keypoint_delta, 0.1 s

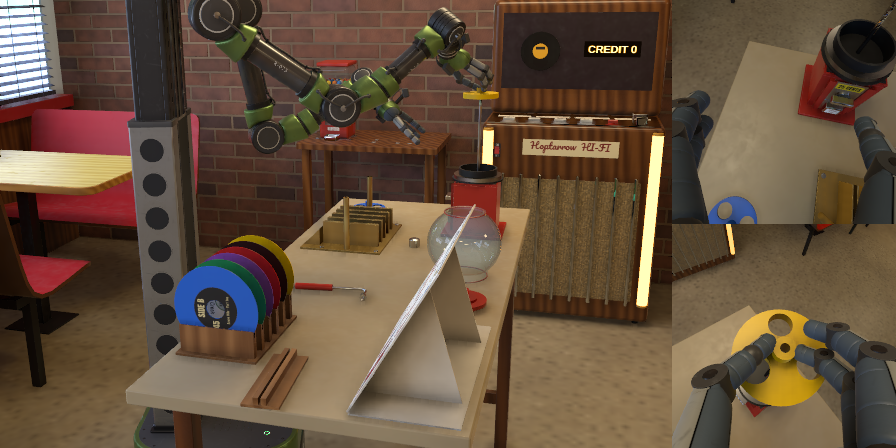R 392 268 2231, 69 65 31, 59 -26 -76, 18, tips 0 -15 149, 12 25 147, -12 15 146. L 237 437 2395, 73 67 -12, -15 0 -99, 126, tips 0 74 145, 12 -72 147, -12 -72 147. Base. Camera 690, 0 28 96, 100 2 0

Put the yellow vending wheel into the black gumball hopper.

R501500497507496493490504516t500508497i500500500m500487495 L500500500t500500500i500500500m500500500 B500500500
